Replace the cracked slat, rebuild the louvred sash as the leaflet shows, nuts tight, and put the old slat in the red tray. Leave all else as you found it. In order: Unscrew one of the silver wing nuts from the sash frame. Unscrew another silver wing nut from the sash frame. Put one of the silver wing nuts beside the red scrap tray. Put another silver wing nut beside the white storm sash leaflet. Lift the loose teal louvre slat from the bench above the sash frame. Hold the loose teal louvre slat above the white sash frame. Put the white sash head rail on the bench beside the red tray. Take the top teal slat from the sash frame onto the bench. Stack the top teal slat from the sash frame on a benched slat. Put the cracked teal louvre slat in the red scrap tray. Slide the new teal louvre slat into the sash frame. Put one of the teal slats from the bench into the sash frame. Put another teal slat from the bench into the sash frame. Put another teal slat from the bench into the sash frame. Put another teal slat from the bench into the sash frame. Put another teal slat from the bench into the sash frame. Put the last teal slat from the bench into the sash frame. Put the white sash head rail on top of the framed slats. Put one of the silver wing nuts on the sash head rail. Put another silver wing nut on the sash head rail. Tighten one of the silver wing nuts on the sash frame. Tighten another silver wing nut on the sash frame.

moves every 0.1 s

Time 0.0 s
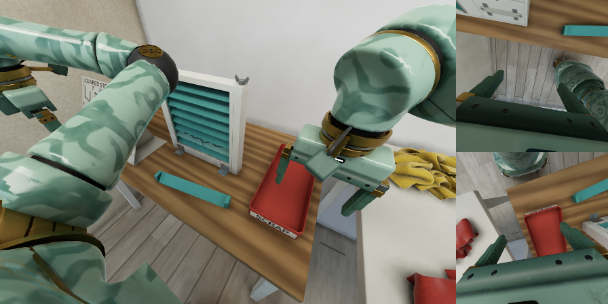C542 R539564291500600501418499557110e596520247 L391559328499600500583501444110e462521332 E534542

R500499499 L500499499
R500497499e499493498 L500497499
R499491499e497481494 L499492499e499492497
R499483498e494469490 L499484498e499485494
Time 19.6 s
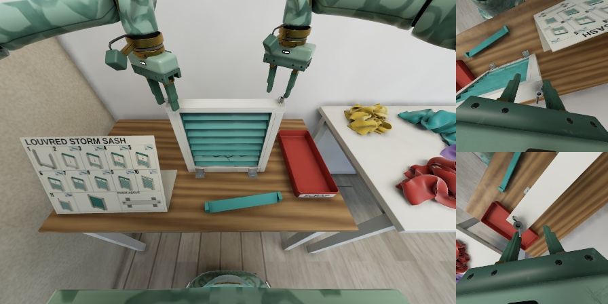C550 R538559360500600501418499557046e577508299 L457561342500600499416500554046e403513294 E500550

hold
hold
R501500491500499500500 L499500508
R502501483 L498501516
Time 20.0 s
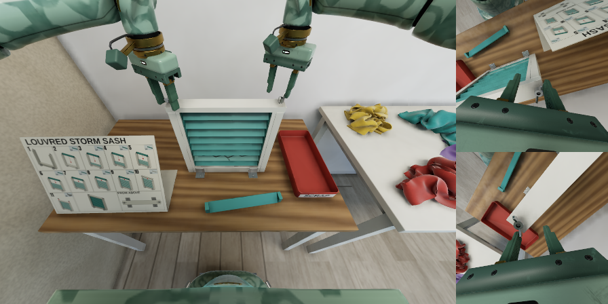C550 R538559358500600501418500557046e579507298 L457561343500600499416500554046e404513294 E500550

R503501480500498500500 L498501518
R502501482500498500500 L499501516500501500500
R501500488 L499500510
hold
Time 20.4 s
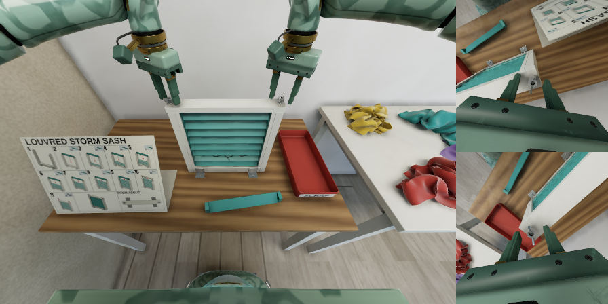C550 R538560352500600501416499555046e585506296 L456561350500600499416501555046e408513296 E500550

hold
R500499499500500500460 L499500499501500500460
R500500499500500500460 L500500499500500500460
R500500500500500500466 L500499499500500500465
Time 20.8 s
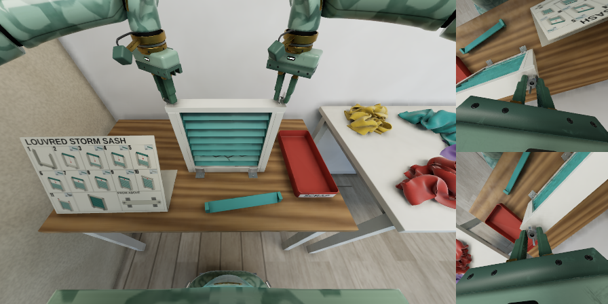C550 R539560352500600501417499555017e585506296 L456561350500600499416501555017e408513296 E500550

R500500500
R500497499 L500497500
R500487499 L500487500
R501476498 L500475497
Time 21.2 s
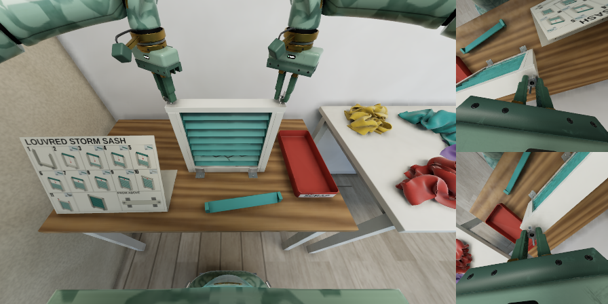C550 R539558352500600501416499555017e585505295 L456559350500600499416501555017e408512296 E500550

R509473493 L501474485
R519478487 L501481471
R526500480 L501492457
R528523474 L502502447
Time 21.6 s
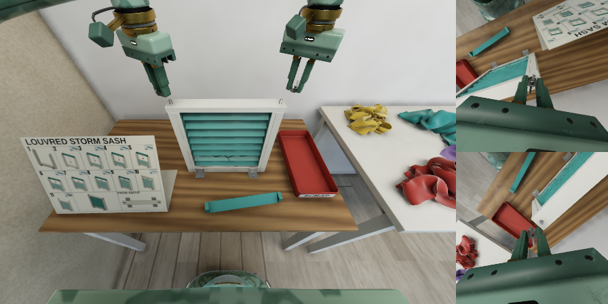C550 R545551347500600502416499555017e591501291 L456552339500600500416500555017e403508292 E500550

R524537472 L502508443
R520542473 L501510443
R517544474 L501518447
R516544475 L501529454
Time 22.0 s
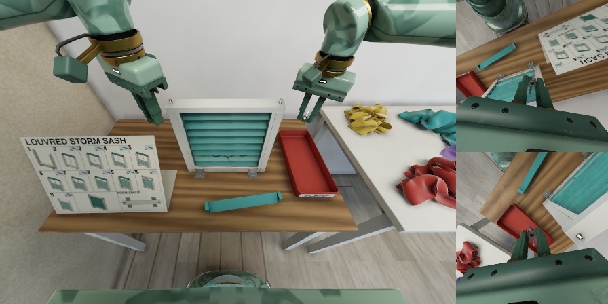C550 R554569336500600501416499555017e606510285 L457557316500600500416500555017e392512286 E500550

R516545475 L501542469
R517545475 L501551485
R517545475 L500556496
R516545474 L500556501
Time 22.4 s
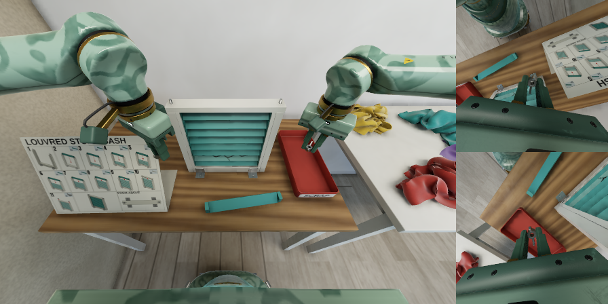C550 R561588325500600501417500555017e616520280 L457577308500600499416500555017e388523287 E500550

R516544474 L500556502
R516544474 L500557502
R516544475 L500556503
R516544475 L500555504
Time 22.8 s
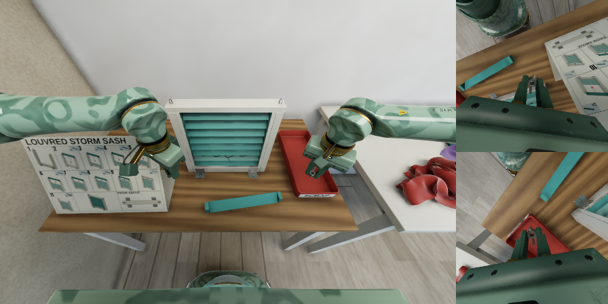C550 R568607315500600501416500555017e623530274 L457601309500600498416501555017e389536289 E500550

R517545475 L500556503
R517544475 L500556503
R516544475 L500556503
R515543477 L500554504
